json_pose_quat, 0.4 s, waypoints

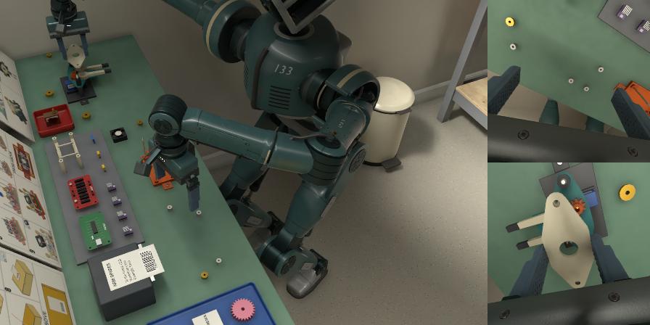R 392 -539 936, 0 0 -100, 92 -38 0, 51. L 508 134 991, 0 0 -100, 0 -100 0, 110. Base. Camera 899 772 1839, -47 -51 -72, -75 66 2
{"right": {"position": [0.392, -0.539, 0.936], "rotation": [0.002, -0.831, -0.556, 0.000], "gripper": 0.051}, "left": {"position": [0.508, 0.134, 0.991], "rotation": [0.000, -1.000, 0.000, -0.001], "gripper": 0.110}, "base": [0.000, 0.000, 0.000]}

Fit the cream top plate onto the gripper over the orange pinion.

{"right": {"position": [0.413, -0.528, 0.925], "rotation": [0.001, -0.803, -0.596, 0.000], "gripper": 0.041}}
